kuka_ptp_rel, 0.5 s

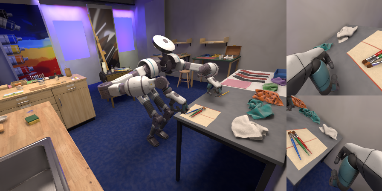R joints 69 83 -25 124 75 -65 24, 641 -397 898, 1 0 -100, 96 26 1, 12, tips 24 35 133, 26 81 135, 9 54 93. L joints 108 43 -68 127 48 -95 71, 676 68 875, 0 0 -100, -100 5 0, 12, tips 24 -35 134, 26 -81 136, 9 -54 93. Torso joints 281. Base. Camera 1107 -1068 1407, -72 57 -41, 65 76 -8

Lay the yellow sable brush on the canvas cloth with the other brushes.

R: GRIP(12.4)
L: PTP_REL {A1 -3.13, A2 13.85, A3 3.26, A4 1.45, A5 3.87, A6 9.54, A7 -9.48}
L: GRIP(12.7)
